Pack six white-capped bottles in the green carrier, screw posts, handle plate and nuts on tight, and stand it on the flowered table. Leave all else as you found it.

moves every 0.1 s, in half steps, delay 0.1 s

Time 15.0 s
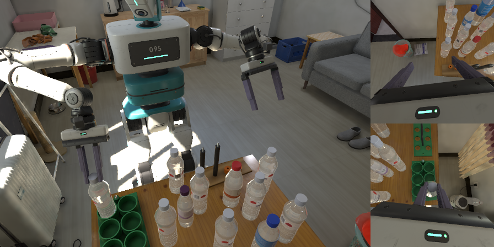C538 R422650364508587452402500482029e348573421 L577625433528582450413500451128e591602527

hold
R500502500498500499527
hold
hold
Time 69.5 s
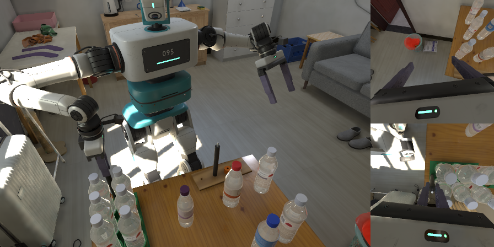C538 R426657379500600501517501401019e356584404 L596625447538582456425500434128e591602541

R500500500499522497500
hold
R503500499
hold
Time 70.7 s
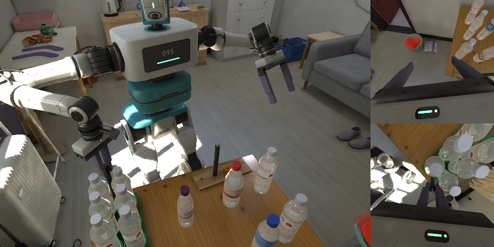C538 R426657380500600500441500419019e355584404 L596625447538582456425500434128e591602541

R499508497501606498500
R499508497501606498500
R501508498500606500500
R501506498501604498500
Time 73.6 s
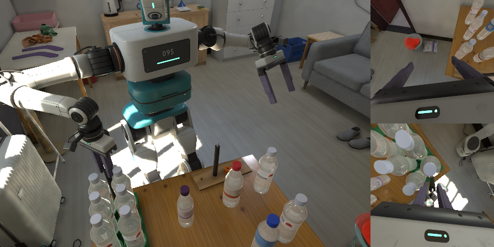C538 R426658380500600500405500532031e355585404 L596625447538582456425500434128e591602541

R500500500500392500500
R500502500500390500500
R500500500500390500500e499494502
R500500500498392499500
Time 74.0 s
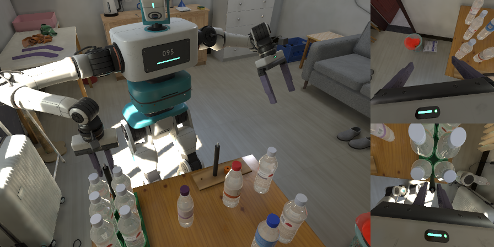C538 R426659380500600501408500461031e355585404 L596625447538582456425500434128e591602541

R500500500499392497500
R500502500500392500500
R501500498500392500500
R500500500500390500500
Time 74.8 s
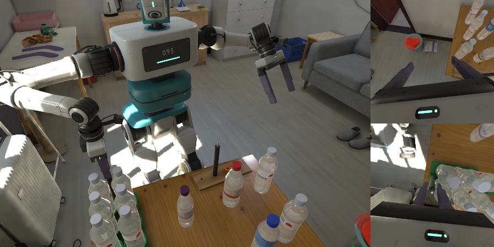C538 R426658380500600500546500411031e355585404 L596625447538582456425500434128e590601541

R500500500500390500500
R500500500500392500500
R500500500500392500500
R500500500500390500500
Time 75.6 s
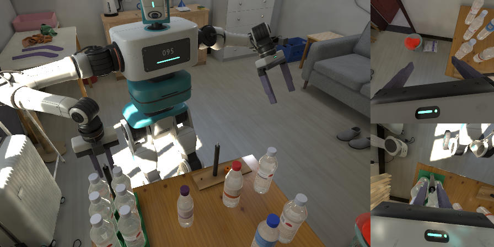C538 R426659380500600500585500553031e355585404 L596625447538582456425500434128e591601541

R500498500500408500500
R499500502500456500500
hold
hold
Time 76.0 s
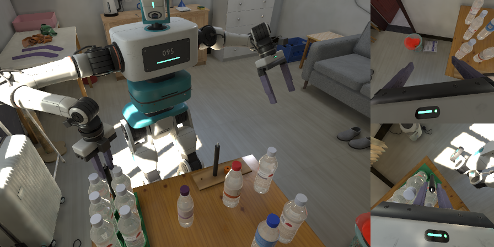C538 R426658380500600500549500587031e355584404 L596625447538582456425500434128e591601541

R501500498500500500469
hold
R500500500
hold
hold
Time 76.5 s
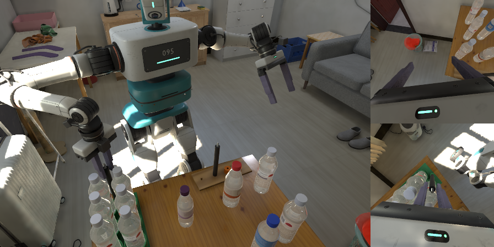C538 R426658380500600500549500587020e355584404 L596625447538582456425500434128e591601541

hold
R500500500500508500500
R500500500500546500500
R500500500500586500500
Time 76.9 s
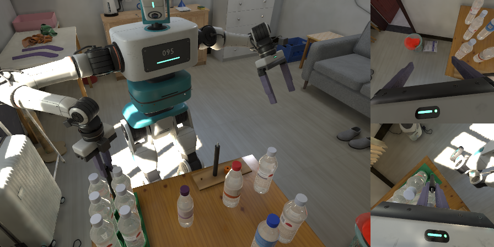C538 R426658380500600500555500583019e355584404 L596625447538582456425500434128e591601541

R500500500500604500500
R500500500500608500500
R500500500500610500500
R500500500502610501500
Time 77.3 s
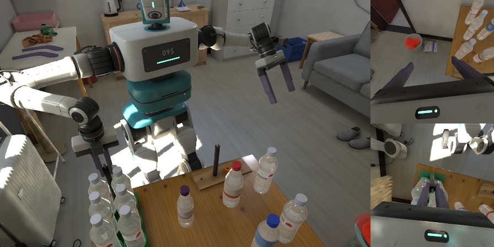C538 R426658380500600500595500530019e355585404 L596625447538582456425500434128e591601541

R500500500502610501500
R499500502500608500500
R499500502500608500500
R500500500503610499500
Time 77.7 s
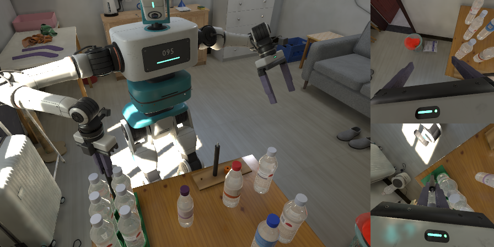C538 R426658380500600500587500450019e355585404 L596625447538582456425500434128e591601541

R500500500501610498500
R502500501500608500500
R500500500502608501500
R500500500501610498500
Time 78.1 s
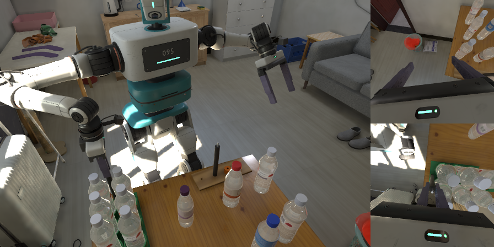C538 R426658380500600500522500402019e355585404 L596625447538582456425500434128e591601541

R500500500500610500500
R500500500500610500500
R500500500500610500500e500492500 Le502500501
R500500500500608500500
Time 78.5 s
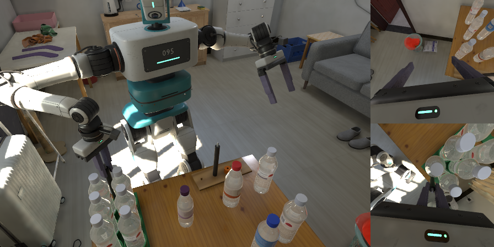C538 R426659380500600500443500418019e355585404 L596625447538582456425500434128e591601541

R501500498500610500500
R500500500500610500500
R500500500500608500500
R501500498500608500500
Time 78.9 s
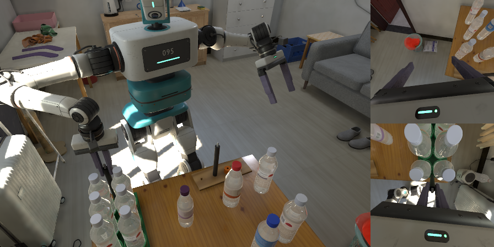C538 R426659380500600500401500487019e355585404 L596625447538582456425500434128e591601541

R500500500500610500500
R500498500500610500500
R500498500500610500500
R500498500500608500500
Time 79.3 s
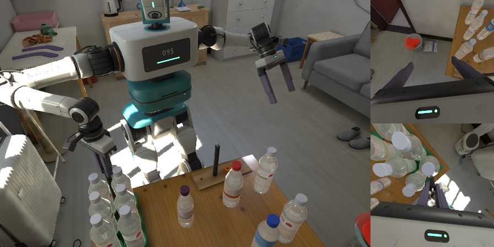C538 R426659380500600500423500564019e355585404 L596625447538582456425500434128e591601541

R500498500500608500500
R498498499500602500500
R498498499500564500500
R500498500500522500500
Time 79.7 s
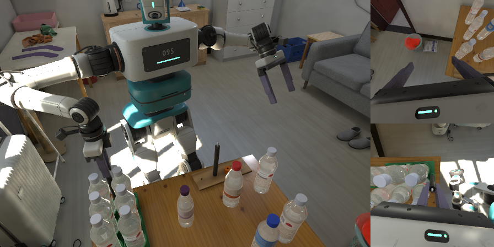C538 R426659380500600500499500600019e355585404 L596625447538582456425500434128e591601541

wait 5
R497496501
hold
hold
R500496500500500500512
hold
hold
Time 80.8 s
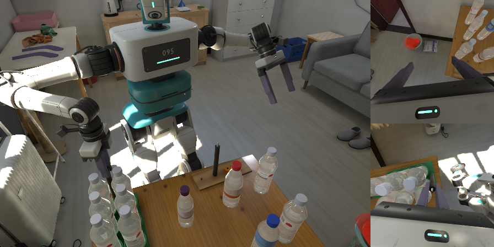C538 R426659380500600500503500600019e355585404 L596625447538582457425500434128e591601541

hold
hold
hold
R497502501500476500500
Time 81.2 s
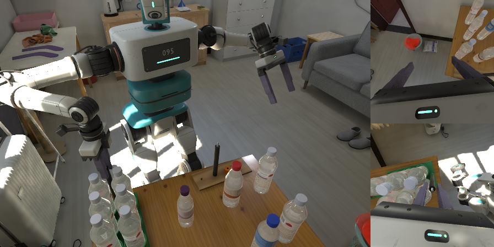C538 R426658380500600500503500600031e355585404 L596625447538582456425500434128e591601541

R499502502500432500500
R500500500500402500500
R500500500500392500500
R500500500500390500500
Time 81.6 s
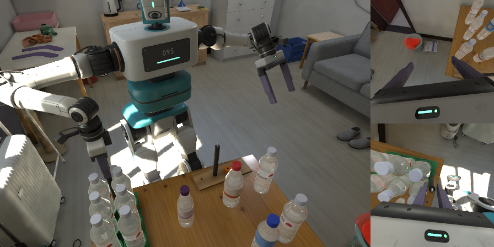C538 R426658380500600500451500587031e355585404 L596625447538582456425500434128e591601541

R500500500500390500500
R500500500500392500500
R500500500500392500500
R500500500500390500500
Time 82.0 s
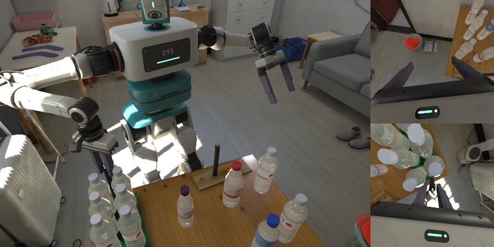C538 R426658380500600500403500522031e355585404 L596625447538582456425500434128e591601541

R500500500500390500500
R500500500500390500500
R500500500501392498500
R500500500501392498500
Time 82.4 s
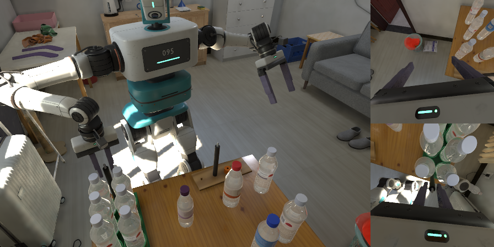C538 R426658380500600500418500443031e355586404 L596625447538582456425500434128e591601541

R500500500498390499500
R500500500498390499500
R500500500500392500500
R500500500500392500500
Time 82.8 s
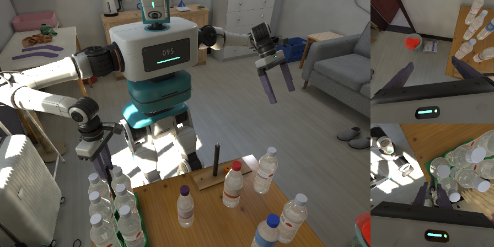C538 R426658380500600500487500401031e355586404 L596625447538582456425500434128e591601541

R500500500500390500500
R500500500500390500500
R500500500500392500500
R500500500500392500500
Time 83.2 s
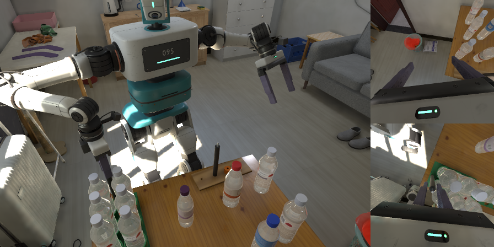C538 R426658380500600500564500423031e355586404 L596625447538582456425500434128e591601541

R500500500500390500500e500496500
R500500500500390500500
R500500500500392500500
R500500500500392500500
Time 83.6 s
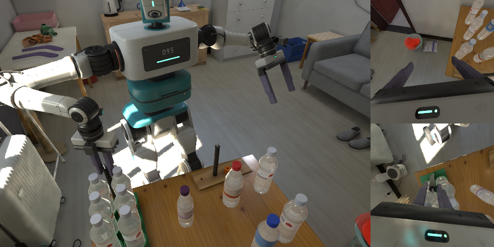C538 R426658380500600500600500506031e355586404 L596625447538582456425500434128e590601542

R500500500500390500500
R500500500500390500500
R500500500500392500500
R500500500500416500500
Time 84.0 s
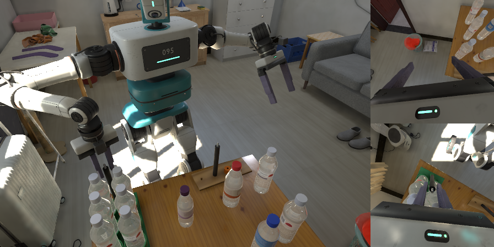C538 R426658380500600500571499571031e355586404 L596625447538582456425500434128e590601542

R500500500500460500500
R500500500500490500500
hold
hold
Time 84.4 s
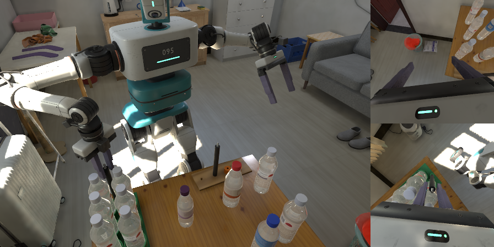C538 R426658380500600501548499588031e355586404 L596625447538582456425500434128e590601542

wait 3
R500502500
hold
R500500500
hold
R500500500500500500469
R500500500
hold
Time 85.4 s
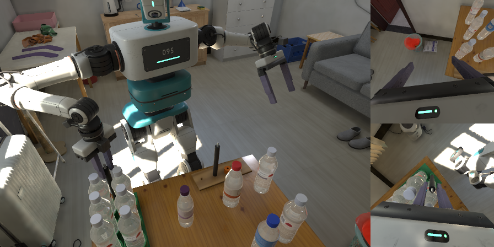C538 R426658380500600501548499587031e355586404 L596625447538582456425500434128e590601542

hold
hold
hold
R500500500500508500500
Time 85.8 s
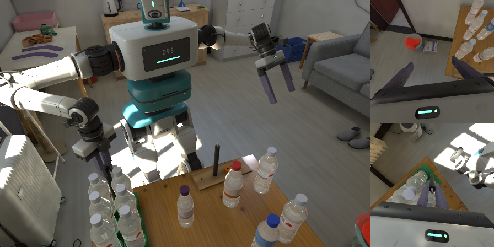C538 R426658380500600501548499588019e355586404 L596625447538582456425500434128e590601542

R500500500500546500500
R500500500500586500500
R500500500500606500500
R500500500500608500500
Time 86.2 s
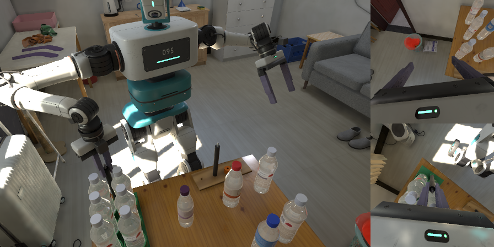C538 R426658380500600500581500558019e355586404 L596625447538582456425500434128e590601542

R500500500500608500500
R500500500500610500500
R500500500500610500500
R500500500502610501500
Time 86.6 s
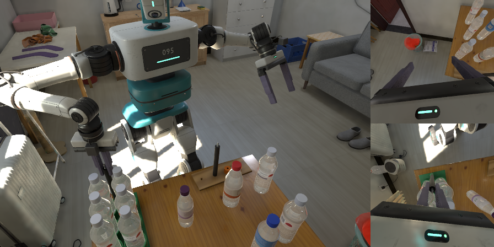C538 R426659380500600500598500479019e355586404 L596625447538582456425500434128e590601542

R500500500502610501500
R500500500500608500500
R500500500500608500500
R500498500502610501500
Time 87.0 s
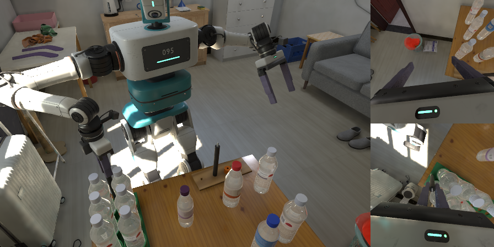C538 R426659380500600500560500420019e355586404 L596625447538582456425500434128e590601542

R500498500502610501500
R499498502500608500500
R499498502500608500500
R500498500502610501500
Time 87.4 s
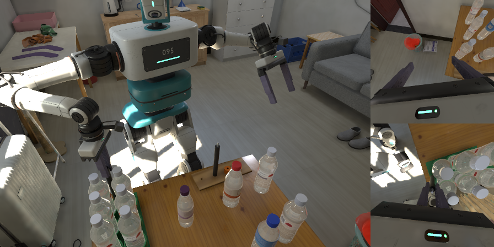C538 R426659380500600500481500402019e355586404 L596625447538582457425500434128e590601542

R499498502502610501500
R499498502502610501500
R499498502502610501500
R499498502502608501500
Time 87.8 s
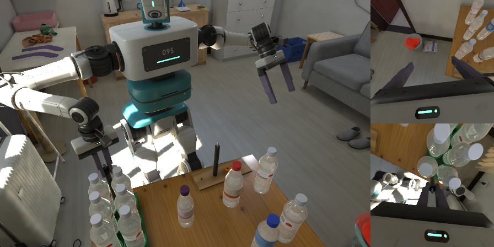C538 R426659380500600500410500457019e355587404 L596625447538582456425500434128e590601542

R499498502502608501500
R499498502503610499500
R499498502503610499500
R499498502502610501500
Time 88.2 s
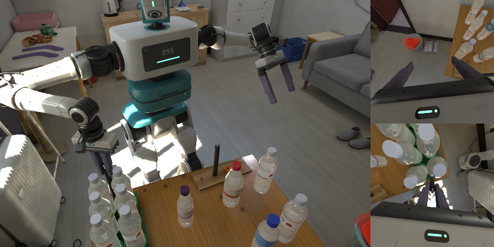C538 R426659380500600500404500528019e355587404 L596625447538582456425500434128e590601542

R500498500500610500500
R500498500501608498500
R500498500501608498500e498494499
R500498500500602500500
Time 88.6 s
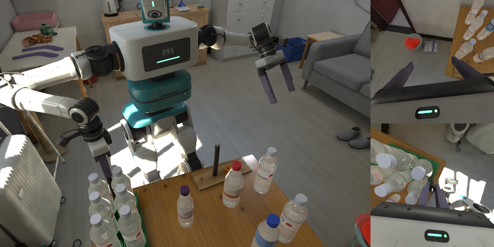C538 R426659380500600500455500589019e355587404 L596625447538582456425500434128e590601542

R500498500500564500500
R500498500501522498500
hold
hold
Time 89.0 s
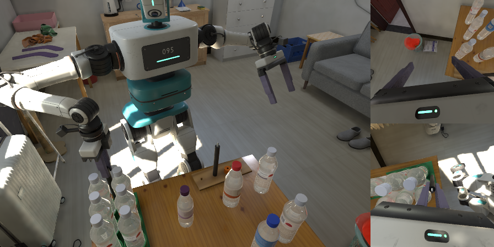C538 R426659380500600500503500600019e355586404 L596625447538582457425500434128e590600542

R500498500500500500512
hold
hold
hold
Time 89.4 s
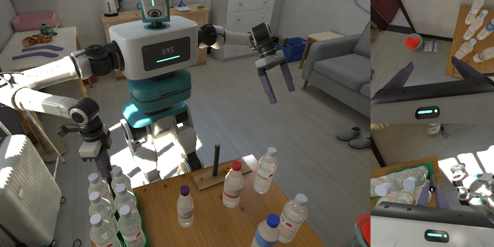C538 R426659380500600500503500600023e355586404 L596625447538582457425500434128e590600542

hold
hold
R502500501500476500500
R502500501500432500500
R500500500500402500500
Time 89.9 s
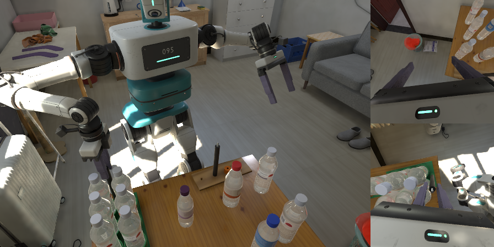C538 R426658380500600500489500599031e355586404 L596625447538582456425500434128e590600542

R500500500500394500500
R500500500500394500500
R500500500500392500500
R500500500501392498500
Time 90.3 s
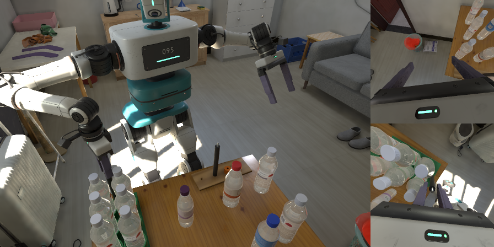C538 R426658380500600500421500561031e355587404 L596625447538582456425500434128e590600542

R500500500501394498500
R500500500500394500500
R500500500498392499500
R500500500498392499500
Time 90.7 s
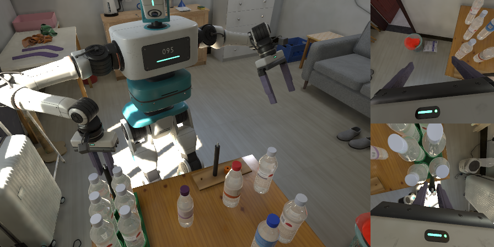C538 R426658380500600501401500484031e355587404 L596625447538582456425500434128e590600542

R499500502500392500500
R500500500500392500500
R500500500500394500500
R500500500500394500500
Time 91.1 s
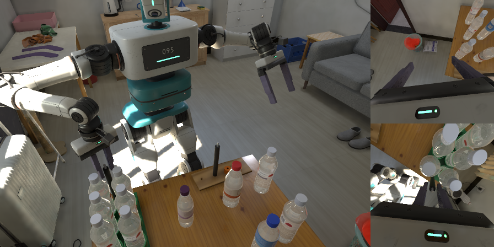C538 R426658380500600500436500423031e355587404 L596625447538582456425500434128e590600542

R500500500500392500500
R500500500500392500500
R500500500500394500500
R500500500501394498500
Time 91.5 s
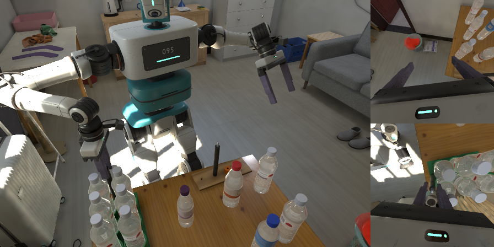C538 R426658380500600500512500401031e355587404 L596625447538582456425500434128e590600542

R500500500501392498500
R500500500500392500500
R500500500500394500500
R500500500500394500500
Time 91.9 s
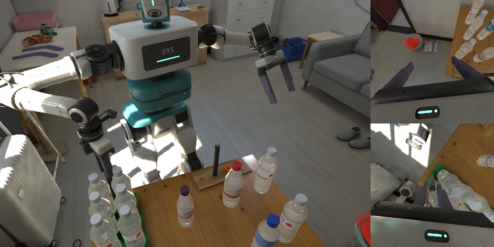C538 R426658380500600500580500441031e355587404 L596625447538582456425500434128e590600542

R500500500498392499500
R500500500498392499500
R500500500500394500500
R500500500500394500500
